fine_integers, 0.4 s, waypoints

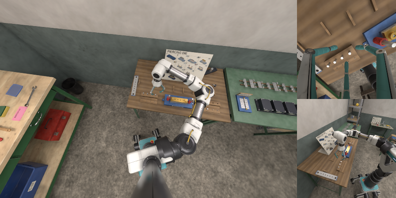R 527 -197 92, 0 0 -100, -100 -6 0, 70, tips 0 -42 199, 36 21 199, -36 21 199. Base. Camera 136 -23 938, 36 -9 -93, -26 -97 0
52724,-19668,9177,22834,-21532,53,7022,0,-4175,19935,3598,2080,19923,-3568,2065,19939,0,0,0

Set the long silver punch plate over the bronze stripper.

56859,-14956,8446,16821,-26593,36,7050,0,-4197,19937,3611,2076,19916,-3523,2032,19936,-3,-15,-1
